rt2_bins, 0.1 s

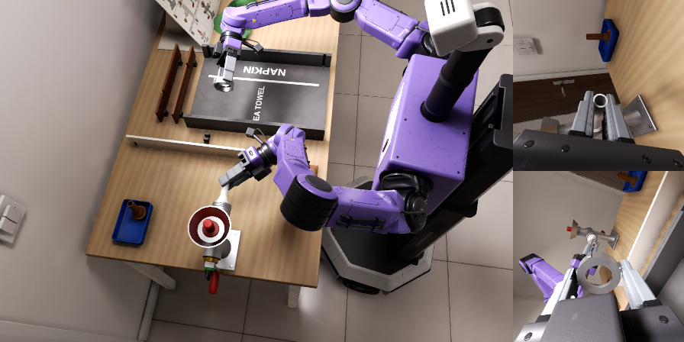R 622 -23 190, -17 97 -17, 46 -8 -89, 64. L 516 262 141, 66 69 -29, -34 -7 -94, 17. Base. Camera 236 639 1156, 19 -39 -90, -95 -32 -6

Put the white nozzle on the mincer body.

0 128 128 128 128 128 128 152 128 129 128 128 128 128 255 128 128 128
